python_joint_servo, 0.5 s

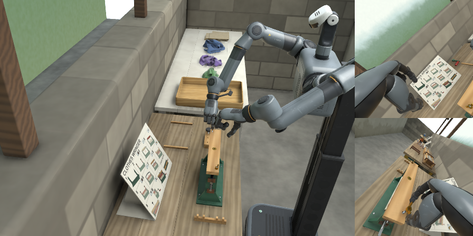R joints 112 24 -138 92 42 21 63, 522 94 269, -2 2 -100, 7 100 2, 16, tips 17 23 123, 25 68 125, 6 44 67, -13 41 60. L joints 34 146 -72 119 24 30 83, 444 492 511, 28 -7 -96, -93 24 -28, 26, tips 16 -18 124, 26 -75 125, 6 -44 75, -13 -40 67. Torso joints 827. Base. Camera 396 1559 1225, 18 -83 -53, -97 -22 2
right.servo_j([1.949, 0.420, -2.417, 1.598, 0.741, 0.359, 1.107])
right.gripper.move(0.016)
right.move_thumb(0.017, 0.023, 0.123)
right.move_index(0.025, 0.068, 0.125)
right.move_middle(0.006, 0.044, 0.067)
right.move_ring(-0.013, 0.041, 0.060)
left.servo_j([0.596, 2.548, -1.251, 2.082, 0.416, 0.522, 1.446])
left.gripper.move(0.026)
left.move_thumb(0.016, -0.018, 0.124)
left.move_index(0.026, -0.075, 0.125)
left.move_middle(0.006, -0.044, 0.075)
left.move_ring(-0.013, -0.040, 0.067)
torso.move(0.827)
base.move(0.000, 0.000, 0.000)

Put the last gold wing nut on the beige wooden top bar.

right.servo_j([1.921, 0.417, -2.409, 1.589, 0.739, 0.344, 1.092])
right.gripper.move(0.002)
right.move_thumb(0.018, 0.028, 0.122)
right.move_index(0.026, 0.063, 0.124)
left.gripper.move(0.025)
left.move_index(0.026, -0.075, 0.124)
